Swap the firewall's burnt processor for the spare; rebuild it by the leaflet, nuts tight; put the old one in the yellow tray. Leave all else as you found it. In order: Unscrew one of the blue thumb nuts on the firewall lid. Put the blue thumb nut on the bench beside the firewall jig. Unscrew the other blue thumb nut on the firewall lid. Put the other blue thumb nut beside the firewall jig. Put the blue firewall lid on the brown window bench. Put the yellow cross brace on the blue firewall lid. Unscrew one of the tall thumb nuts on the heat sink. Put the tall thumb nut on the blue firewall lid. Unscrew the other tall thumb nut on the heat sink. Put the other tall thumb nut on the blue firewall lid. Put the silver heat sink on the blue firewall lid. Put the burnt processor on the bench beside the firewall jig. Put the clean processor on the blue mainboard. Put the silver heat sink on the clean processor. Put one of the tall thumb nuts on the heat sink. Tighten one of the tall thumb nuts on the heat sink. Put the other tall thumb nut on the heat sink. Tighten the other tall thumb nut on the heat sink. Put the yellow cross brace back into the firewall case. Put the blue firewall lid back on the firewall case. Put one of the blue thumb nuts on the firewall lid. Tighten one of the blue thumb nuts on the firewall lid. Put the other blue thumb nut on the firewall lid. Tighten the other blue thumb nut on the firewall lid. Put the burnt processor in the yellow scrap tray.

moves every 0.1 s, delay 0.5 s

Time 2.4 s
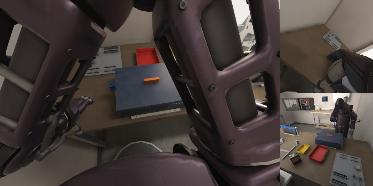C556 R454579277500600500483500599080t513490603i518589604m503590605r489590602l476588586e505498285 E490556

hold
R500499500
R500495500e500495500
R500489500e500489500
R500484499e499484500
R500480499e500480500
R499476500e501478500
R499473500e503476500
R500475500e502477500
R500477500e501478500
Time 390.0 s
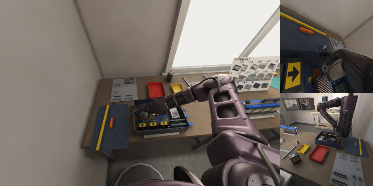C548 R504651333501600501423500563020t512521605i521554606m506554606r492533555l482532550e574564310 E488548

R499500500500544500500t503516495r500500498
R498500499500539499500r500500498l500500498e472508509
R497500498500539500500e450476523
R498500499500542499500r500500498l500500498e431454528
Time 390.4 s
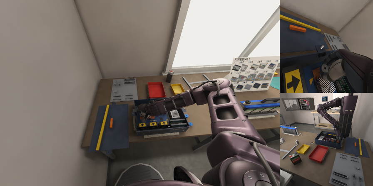C548 R504651333500600500450500586018t512523605i520554606m505554605r492533553l482533548e573573308 E488548

R500499501500546498500e429457519
R500499501500549498500e439472508
R500499501501542499500e457484502
R500499500501524500500r500501499l500501499
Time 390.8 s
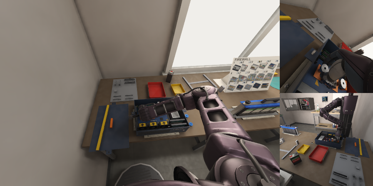C548 R504651332500600499510501599018t511524604i521555605m505555605r492533551l482533546e559574313 E488548

hold
Rt504513496i498493498
Rt504511497i499494498m500495498r500501499l500501499
Rt502507498i499496499m500497499
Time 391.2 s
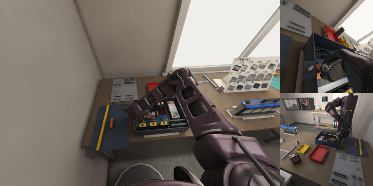C548 R505651332500600499568500573018t511524604i521554605m505555605r492533549l482533544e536562319 E488548

Rt500502500i500499500m500499500r500500501l500499500
R499499500500492500500t499499500i500502500m500502500r500499501l500499501
R499499500500474500500t499497500i500504500m500504500e504490501
R500499500500459500500i500504500m500505500
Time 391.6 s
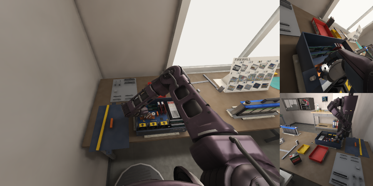C548 R504651332500600500578500563018t512523604i520554605m505554605r492534548l482534543e535561318 E488548

R500500499499452500500m500503500e527491501
R500500498499452500500t500499500m500502500e545506498
R500500498500451500500t501499500r500500503l501499502e558516493
R500499499501451501500l501498503e560516488
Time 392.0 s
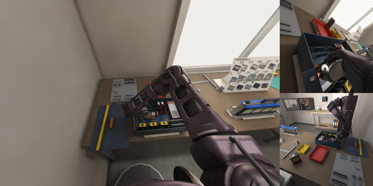C548 R504651332500600500572500570022t511521605i520556605m505555605r492534548l482534544e536560319 E488548

R500500499500452501500t501500500r500499503l500499504e558516483
R499500499500451500500r499501503l500500503e551514481
R500499499500451500500i500501500r499501503l500500502e539508483
R500499500501458501500r500501503e524502489
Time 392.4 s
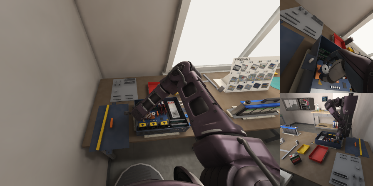C548 R505651332501600499511501599027t511519605i520559605m505559605r492534549l482534544e552560318 E488548

R499499501501477502500l500500501
R499499500500493501500r500500501
Rl500500501
hold
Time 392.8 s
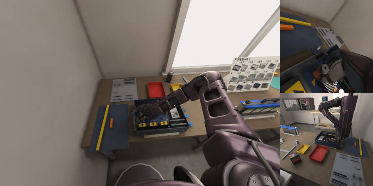C548 R504651332502600500444501583028t512519605i520559605m506560605r492534553l482533548e571565311 E488548

hold
hold
R499500499
R498501499
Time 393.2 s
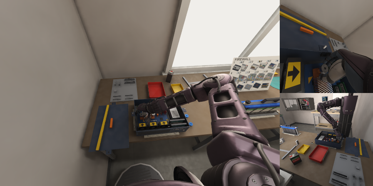C548 R504650332500600501422500562028t512519605i520560605m506560605r492534555l482533549e574564310 E488548

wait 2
R499499499
Rt501504500i500497500m500496500
Rt501506500i500495500m500495500
Rm500495500
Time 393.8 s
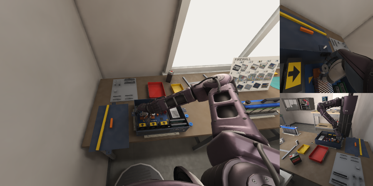C548 R504651332500600500422500563028t512519605i520560605m505560605r492534555l482532550e574564310 E488548

Rt500500499i500495500m500495500
Rt500501500i500499500m500499500
R499500499500501500500t501507498i499498499m500497498
R500500499500502500500t501514497i499496499m500495498r500500498l501501498
R500500499500516500500t502517495i499494498m499493497
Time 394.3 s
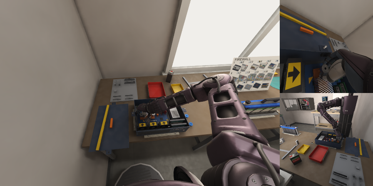C548 R504651332500600500422500563021t513522605i520555605m506555606r492534555l482532550e574564310 E488548

R499500499500535499500i499493498r500500498
R499500499500546499500r500500498l501500498
R499499500501548500500r500500498e482526501
R499499500501545500500r500500498l500500498
R499500499500540500500e473511507
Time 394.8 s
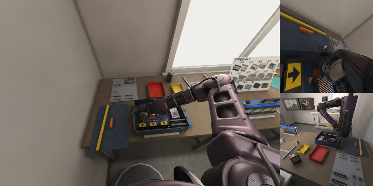C548 R504651332500600500428500570018t512524604i520555605m505554605r492534554l482533548e574566309 E488548

R497500498499538500500r500500498l500500498e456483520
R498500499500541499500e434457528
R499500500501546498500e428455522
R500499500501549498500i499492498m500492498r500501498l500501499e437468510
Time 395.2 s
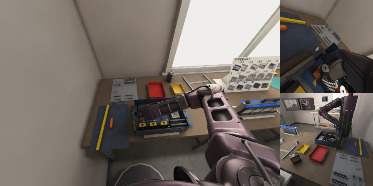C548 R504651332500600500486500599018t512524604i520555605m505554605r492534552l483533546e569577309 E488548

R500499500500545499500e455480503
R500499500500528500500
hold
Rr500501499l500501499
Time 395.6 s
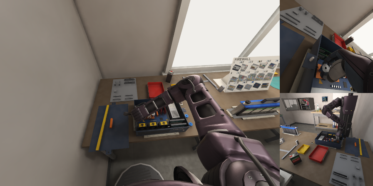C548 R504651332500600499544501590017t512525604i520555605m505554605r492534550l482533544e546566318 E488548

hold
Rt502510498i499495499m500495498
Rt500503500i500498500m500499500r500499500l500499501
R500499500500495500500t500499500i500501500m500501500r500499501
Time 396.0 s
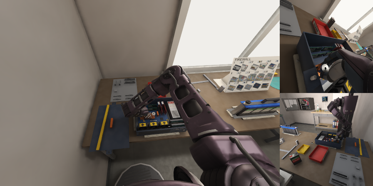C548 R504651332500600500578500563017t512524604i520555605m505554605r492535548l482534544e535561318 E488548

R500500500500478500500t500497500i500504500m500504500e504490501
R499500500500461500500t500497500i500504500m500504500
R499499498499453500500e522490501
R500500497499451500500e542502499
R500500498500451500500m500502500r500500502l501499502e556514494
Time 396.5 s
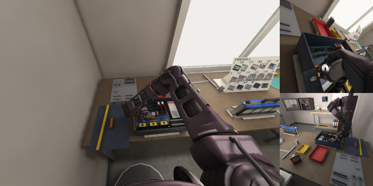C548 R505651332500600500576500565020t512522605i520555605m504554606r492535548l482534543e535561318 E488548

R500500499500451501500t501500500r500500503l501498502e561517489
R500499499500451501500m501501500r500499503l501499504e559516484
R499499499500451501500r500500502l500500503e554514481
R499499500500451501500r500500502e543509482
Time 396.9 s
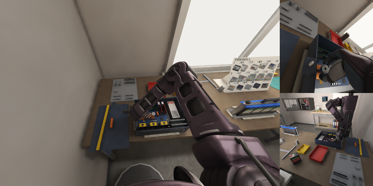C548 R505651332501600499524501597026t512519605i520559605m505558606r492535548l481534544e544558319 E488548

R500500500501456501500l500500502e527502488
R500499501501473501500r500500502e513499494
R499499501500490501500
Rl500500501
